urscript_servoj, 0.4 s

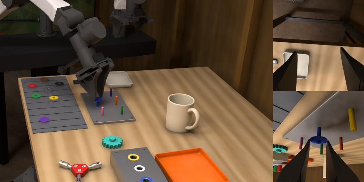R joints 25 55 55 31 90 1, 605 -40 865, 56 27 -78, -42 91 1, 28. L joints 18 7 100 73 90 18, 308 207 963, 0 1 -100, -1 100 1, 75. Camera 1799 -567 1493, -79 44 -42, 46 89 7
servoj([0.4427, 0.9563, 0.9671, 0.5484, 1.5672, 0.0142]) # right
rq_move(158) # right
servoj([0.3100, 0.1279, 1.7397, 1.2719, 1.5779, 0.3177]) # left
rq_move(0) # left

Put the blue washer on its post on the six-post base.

servoj([0.4454, 0.9715, 1.0199, 0.4790, 1.5762, 0.0112]) # right
rq_move(170) # right
